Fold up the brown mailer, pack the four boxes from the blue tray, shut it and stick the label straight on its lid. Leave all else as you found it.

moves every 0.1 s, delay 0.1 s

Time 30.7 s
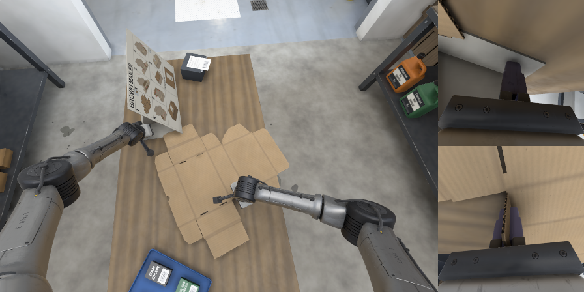C568 R521713278497600502456496590002e595638251 L414716354504587549405519474000e399622271 E503568

hold
R513503496497501497500
R516502499497500497500
R519502502498499497500
R522503505498498496500
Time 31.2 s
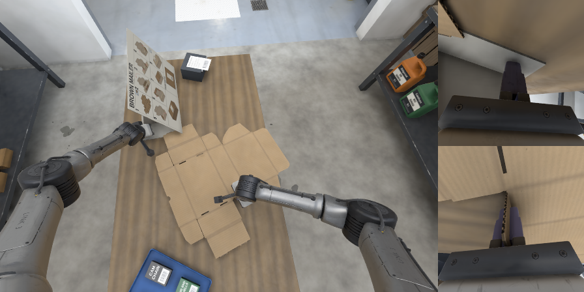C568 R522713279496600501455497589002e596638251 L414716354504587549405519474000e399622271 E503568

R525503508498497496500
R528503510498496496500
R531503512498495495500
R533503514498494495500
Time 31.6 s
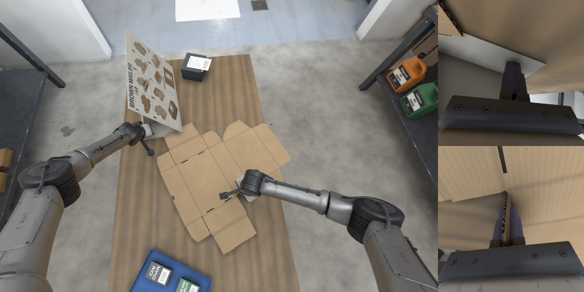C568 R527713284495600502449496586002e599635252 L414716354504587549405519474000e399623271 E503568

R536504517498492494500 L497514497
R538504519497491494500e507486511
R539504522497490494500e506485512
R540504524498489494500e504486512
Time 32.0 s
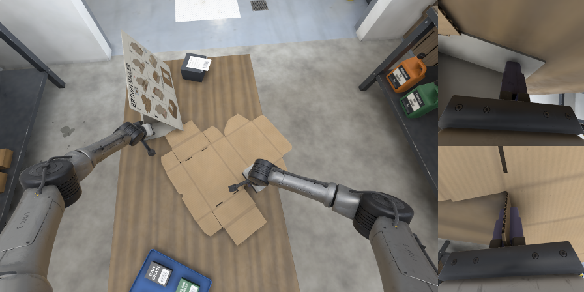C568 R535713294495600502441495580003e601631255 L415716354505587549406520474000e400623271 E503568

R540504525498488494500
R539504525498488493500
R537504526498488493500
R535504524498488493500
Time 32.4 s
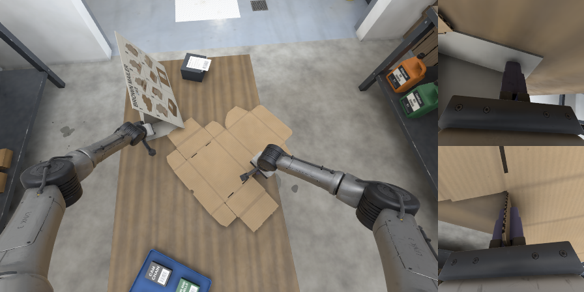C568 R544713308494600502430494571003e601627260 L416716355505587550406521474000e400623271 E503568

R533503523498488493500
R531504521498489493500
R529503518498490493500
R528503515498490493500
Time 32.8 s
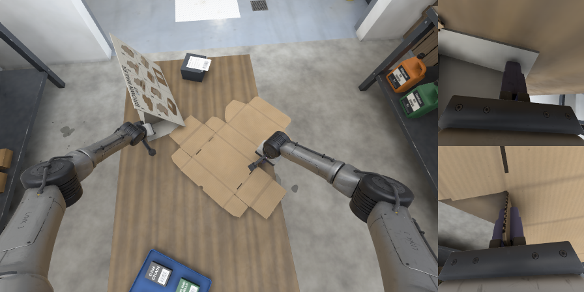C568 R550713321494600502422494562003e597625264 L416716355505586550406521474000e400623271 E503568

R526503512499491494500
R525503509499492494500
R524503507499493494500
R523502506498494493500
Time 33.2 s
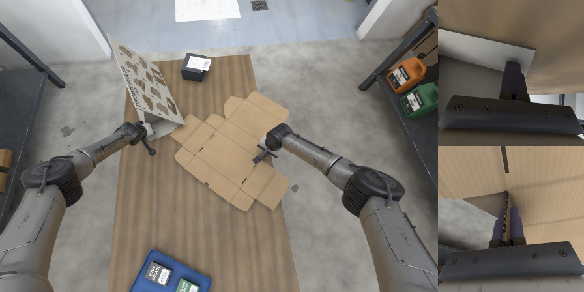C568 R553714328494600501417494556004e592625267 L416716355505586550406521474000e400623271 E503568

R521502502498495493500
hold
hold
hold
